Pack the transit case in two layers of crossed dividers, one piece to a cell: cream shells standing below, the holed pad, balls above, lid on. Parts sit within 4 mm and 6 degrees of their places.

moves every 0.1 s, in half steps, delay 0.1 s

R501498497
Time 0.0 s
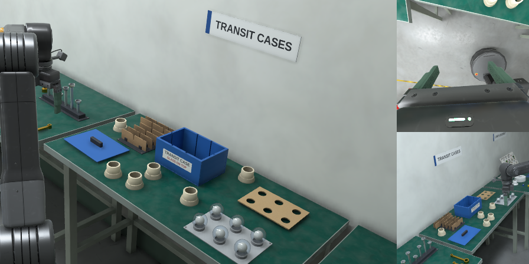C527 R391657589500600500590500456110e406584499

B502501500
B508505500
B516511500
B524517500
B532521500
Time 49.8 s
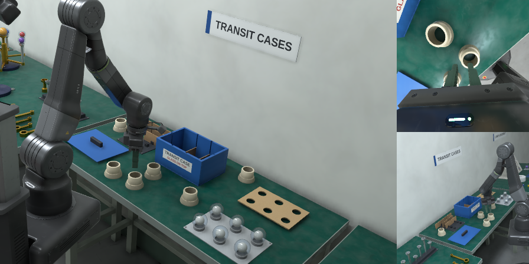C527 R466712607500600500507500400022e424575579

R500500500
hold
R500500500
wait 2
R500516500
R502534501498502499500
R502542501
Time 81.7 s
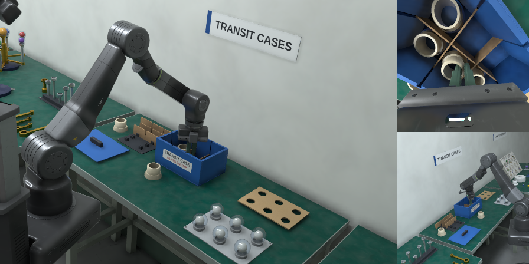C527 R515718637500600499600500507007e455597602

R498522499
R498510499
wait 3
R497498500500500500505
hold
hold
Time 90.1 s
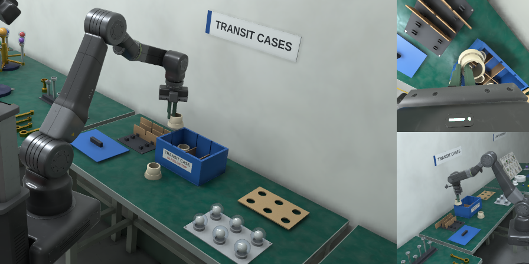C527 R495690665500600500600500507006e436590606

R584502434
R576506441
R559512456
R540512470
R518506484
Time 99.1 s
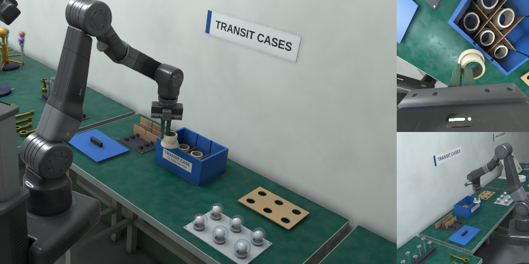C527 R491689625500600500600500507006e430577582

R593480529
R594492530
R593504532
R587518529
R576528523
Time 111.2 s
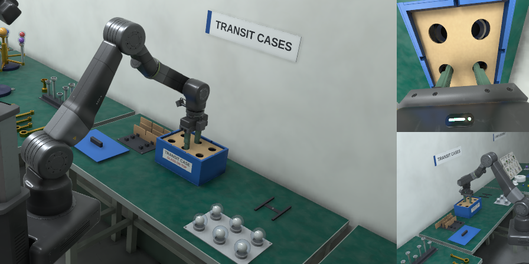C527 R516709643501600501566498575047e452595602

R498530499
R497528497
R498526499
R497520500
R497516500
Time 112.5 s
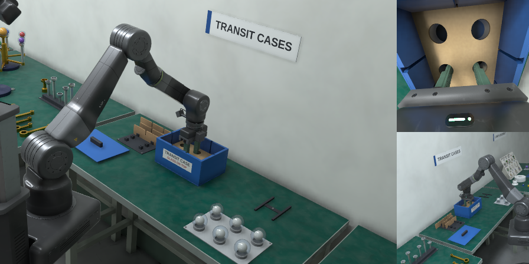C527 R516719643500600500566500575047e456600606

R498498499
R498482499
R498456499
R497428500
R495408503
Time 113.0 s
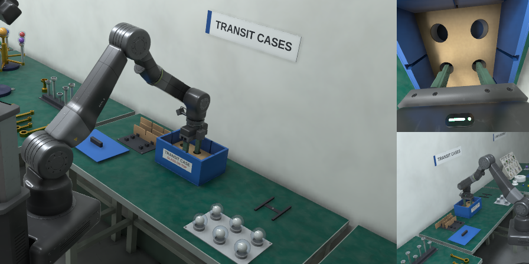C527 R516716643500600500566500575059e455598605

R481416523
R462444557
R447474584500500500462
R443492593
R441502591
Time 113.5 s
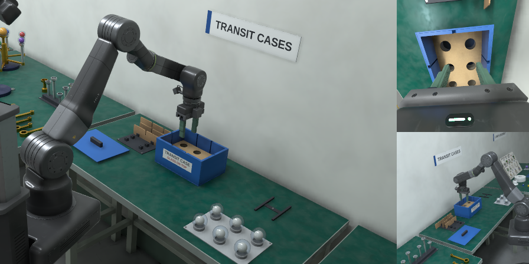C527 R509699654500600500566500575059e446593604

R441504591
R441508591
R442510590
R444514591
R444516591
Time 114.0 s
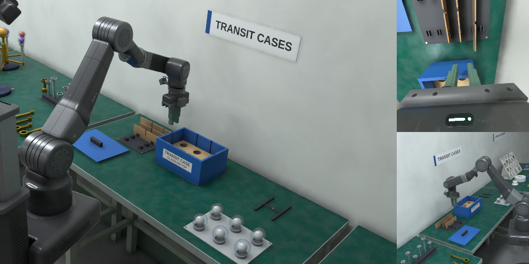C527 R494701679500600500566500575021e440599617

R445518587
R448520579
R458520564
R471520546
R484514526
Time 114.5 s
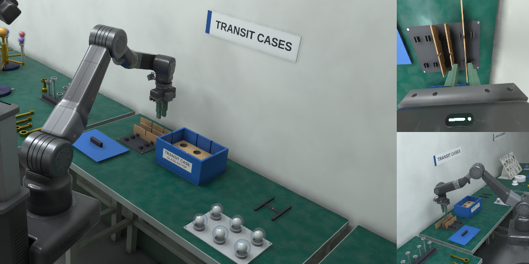C527 R481706701500600500566500575021e435609630

R492506509
R498500499
hold
hold
hold
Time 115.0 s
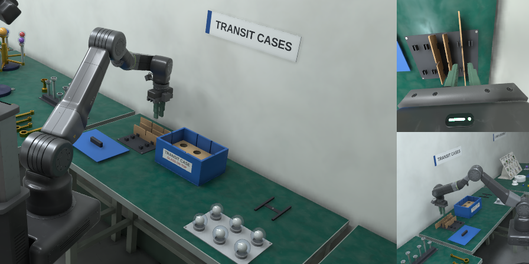C527 R478708705500600500566500575021e434611632

hold
R503498497
hold
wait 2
R498520499
R498542499
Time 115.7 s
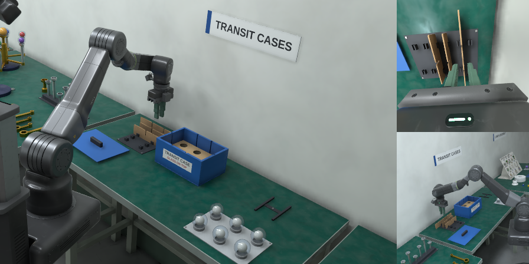C527 R479708705500600500566500575021e434611632

R500552500
R500548500
R500540497
R500528497
R500512497
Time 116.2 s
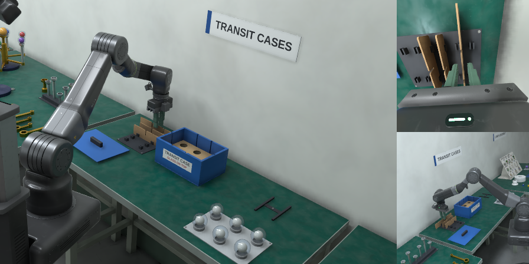C527 R479720705500600500566500575021e435616636

hold
R498498499
R498498499500500500480
hold
hold
hold
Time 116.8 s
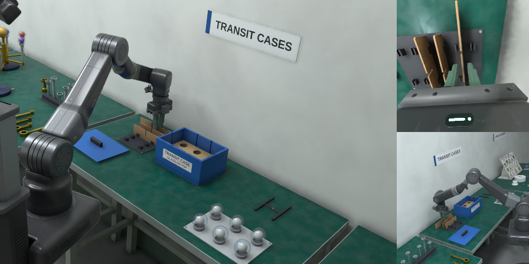C527 R479722705500600500566500575021e436617636

hold
hold
R498494499
R498476499
R500454500
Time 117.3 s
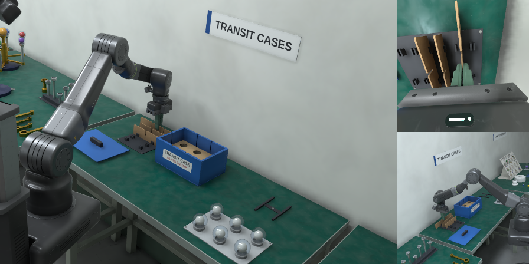C527 R479721705500600500566500575002e435617636

R500430497
R502414494
R510408482498500499500
R519410467
R530422447498500499500
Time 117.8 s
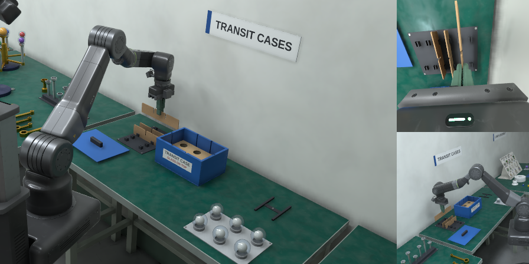C527 R480701702501600500566500575002e434609631

R538436431
R547456420498500499500
R551470415
R552482411498500499500
R553490409497500497500
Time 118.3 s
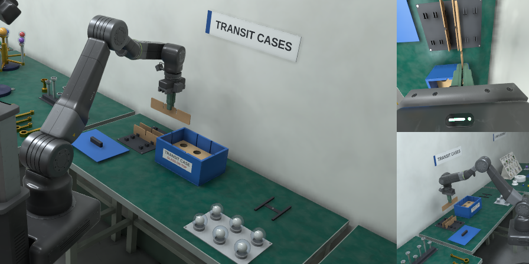C527 R492688683501600499566500575002e437598617

R553498409
R552502411
R552504411498500499500
R552508411
R548512415498500499500
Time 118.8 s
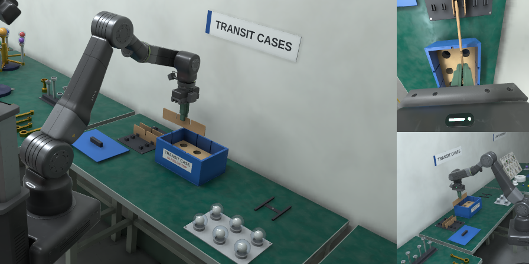C527 R507689659502600498566500575002e442592605

R541512425
R531512443500500497500
R523508459
R510504478498500499500
hold
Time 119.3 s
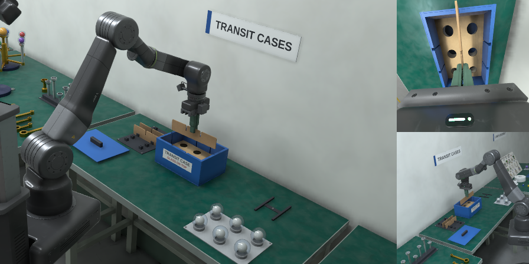C527 R516692643503600498566500575002e447590598

hold
hold
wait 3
R497496500
hold
hold
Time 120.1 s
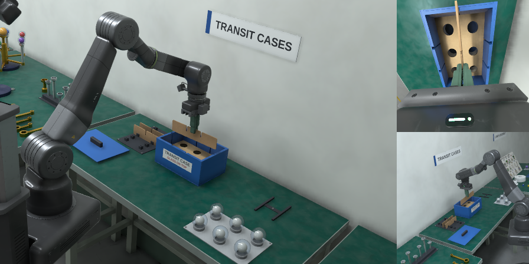C527 R516692643504600497566500575002e447590598

hold
R497508497
R497516497
R498518499
R498516499
R497512500
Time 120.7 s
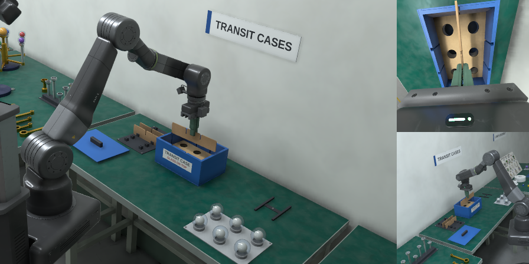C527 R516695643503600497566500575002e447591599

R493508502
R493506502502500501500
R497508500503500503500
R500514497505500504500
R500522497505500504500
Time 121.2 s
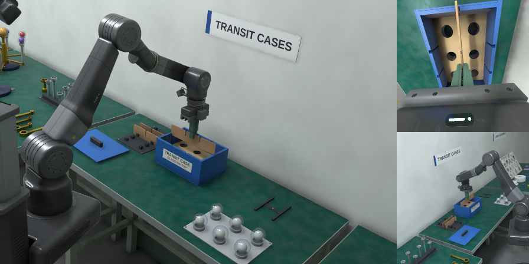C527 R516698644502600498566500575002e448592600

R500530497
R498536499
R498534499
R498526499
R497520497
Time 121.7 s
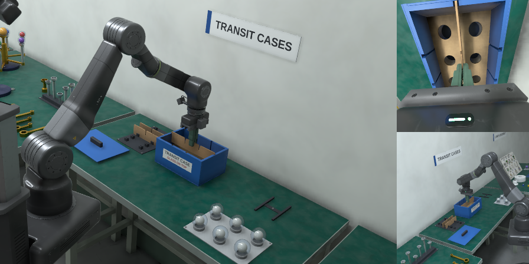C527 R516707643501600500566500575002e452594602

R498516499
hold
hold
R498500499500500500500
hold
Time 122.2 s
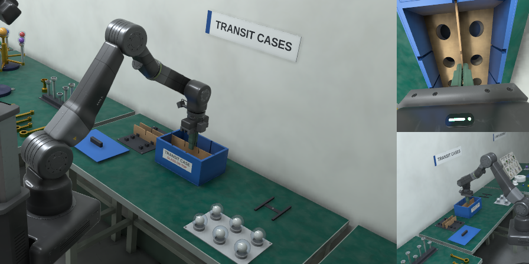C527 R516709643500600500566500575002e453596603

hold
R496498499500500500512
hold
hold
hold
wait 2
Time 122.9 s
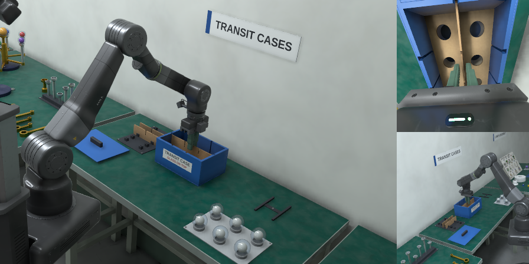C527 R516709643500600500566500575014e453596603

R498494499
R498472499
R496448502498500499500
R476442519492500491500
R454450540485500483506
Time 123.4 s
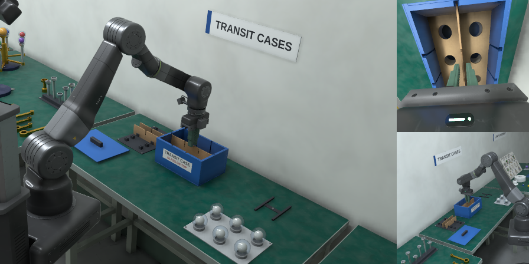C527 R516704643500600500566500575014e451594601

R437470555482500478500
R432490561481500479500
R430504564481500479500
R429510566482500478500
R428514563482500478500
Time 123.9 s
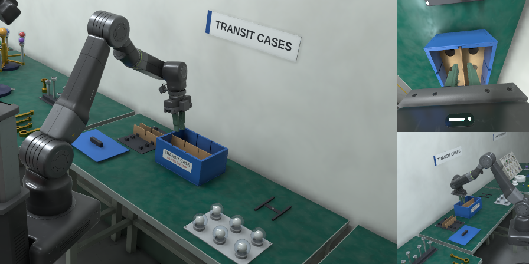C527 R501698658518597484566500575020e437592609

R428516563481500479500
R430518564481500479500
R431520563482500478500
R431520563484500479500
R431520563482500480500
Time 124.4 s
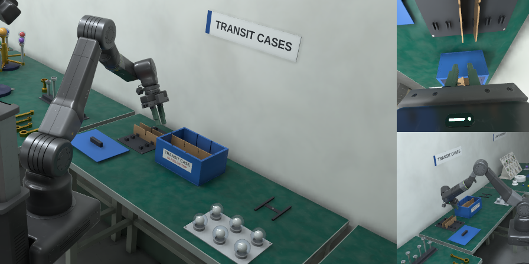C527 R482702675537587468566500575020e425601626

R431522563481500479500
R431524563481500479500
R435522558482500480500
R443520551485500483500
R456516539489500486500
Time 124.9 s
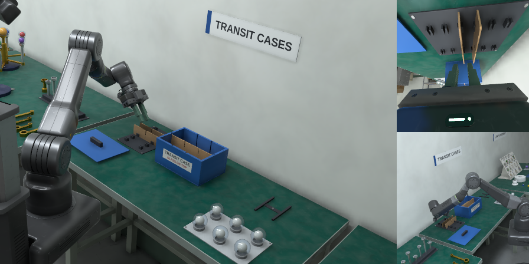C527 R463708692552572454566500575020e412619643

R469510526492500491500
R486504511497500495500
R496500502
hold
hold
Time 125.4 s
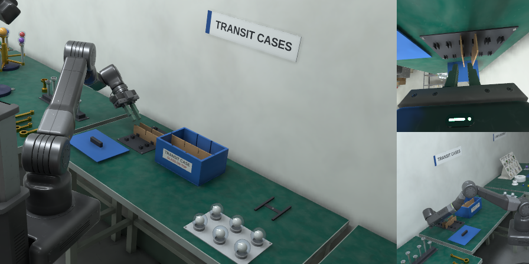C527 R456711699558564449566500575020e407630650

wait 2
R504498498
R505500497
hold
R503498497
hold
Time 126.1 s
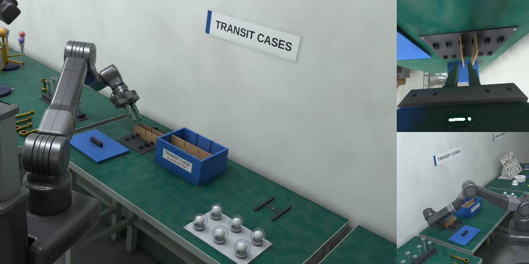C527 R457711699558564450566500575020e407630650

hold
R509504489
R515512484
R513526487
R505540494
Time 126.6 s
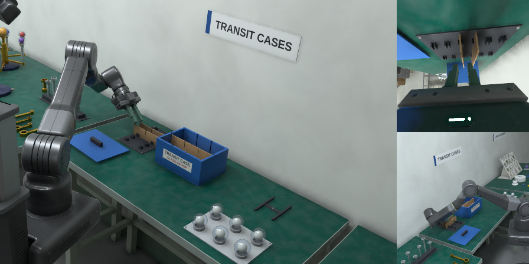C527 R459713697558564450566499575020e408629649

R503540497
R501528498500500500480
R500514497
R500504497
hold
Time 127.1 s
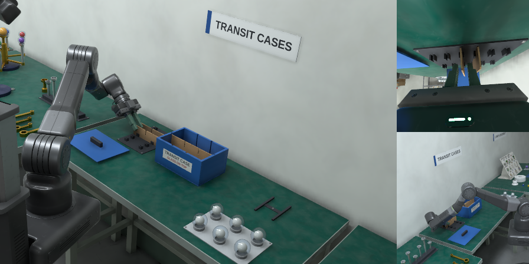C527 R459721697558564449566500575010e408634651

hold
hold
R501496498500500503500
R500482500510500510500
R501464498519500521500
R502452494529500531500
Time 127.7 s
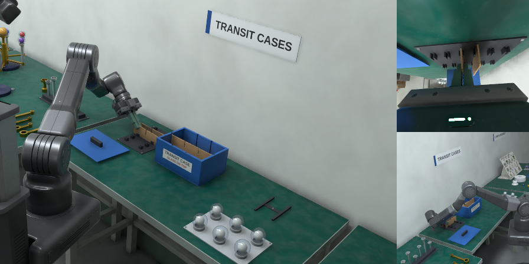C527 R459719697554569452566500575002e409631650

R506448492534500538500
R512446489536500542500
R514450486537500543500
R517454483538500542500
R521460481537500540500
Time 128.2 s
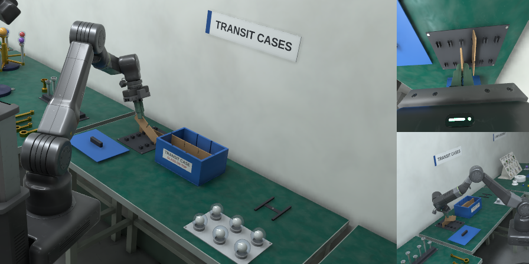C527 R461706695524595479566500575002e417608634

R525466476536500542500
R529472474537500543500
R530476470537500543500
R532482470536500542500
R532490470536500542500
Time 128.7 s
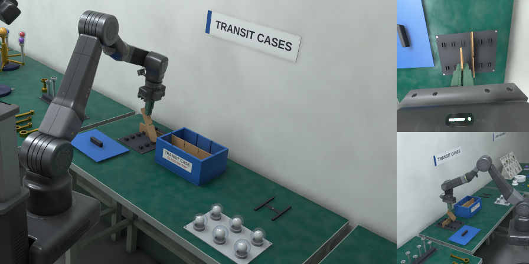C527 R469698688486598512566500575002e429594616

R532494470536500542500
R530500470534500538500
R526506475529500531500
R518508481521500522500
R513508487513500516534
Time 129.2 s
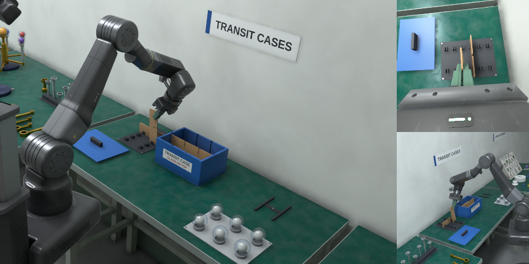C527 R477698681456581539566500575002e445595608

R505502494506500508500
R500500497
hold
hold
hold
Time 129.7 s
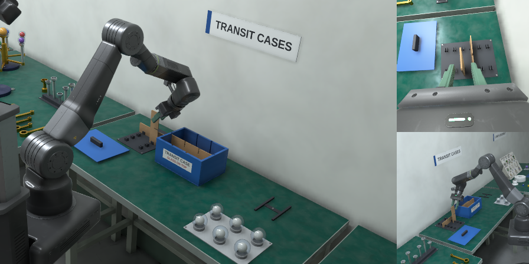C527 R478699680452577543566500575036e450597607

R498498499500500497500
R497500500490500487500
R494502501479500475500
R493502502468500464500
R493504502460500457500
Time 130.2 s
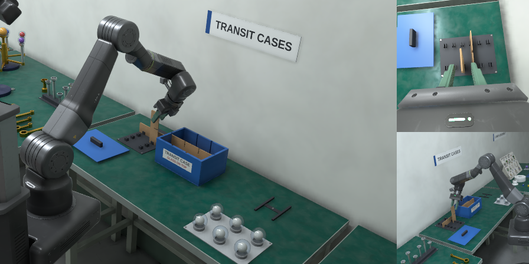C527 R478700680462586534566500575036e446595608

R492504504458500453500
R495504503458500450500
R495504503458500450500
R495504503458500450500
R495504503456500449500
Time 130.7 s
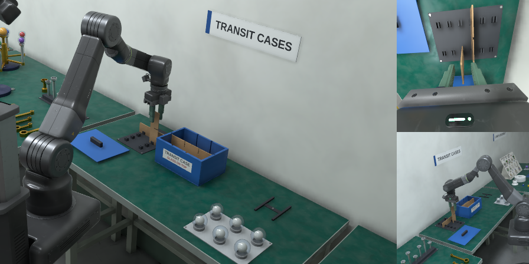C527 R477701681503600497566500575036e431595616

R495504503456500449500
R494506501457500452500
R496506502457500452500
R496504502458500450500
R496504502458500450500
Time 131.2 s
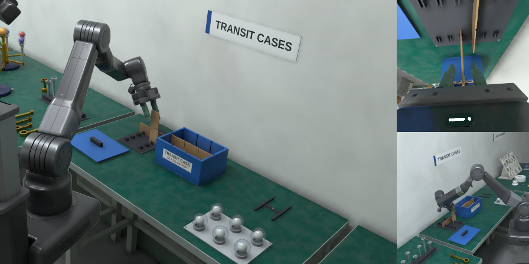C527 R475703682545580460566500575036e421606632

R497504500457500452500
R497506500458500453500
R496506502461500456500
R496504499466500462500
R498502499475500474500
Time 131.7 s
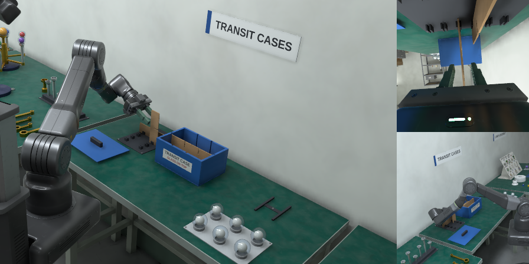C527 R474704684570535438566499575036e415627648

R500500497484500485500
R501500496492500491500
hold
hold
hold
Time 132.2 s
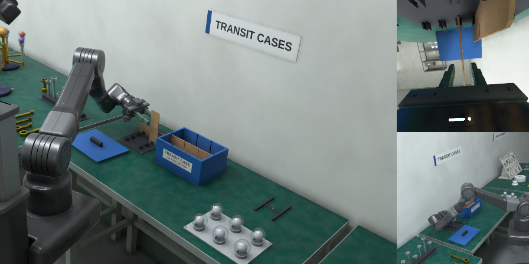C527 R474704684574520435566500575036e414636652

R501498498500500500464
hold
hold
hold
hold
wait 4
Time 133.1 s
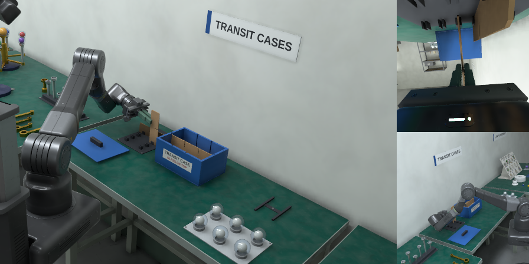C527 R474704684574520435566500575002e414636652

hold
R500488497502500501500
R500470497502500504500
R500452497508500509500
R501446498516500518500
R503444493526508519500
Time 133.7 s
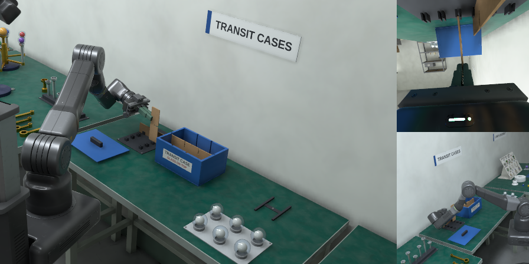C527 R474699684573524436566500575002e414631650

R508446484533520514500
R517452470539530509500
R526462459543536504500
R532472451544540503500
R533478450543540504500
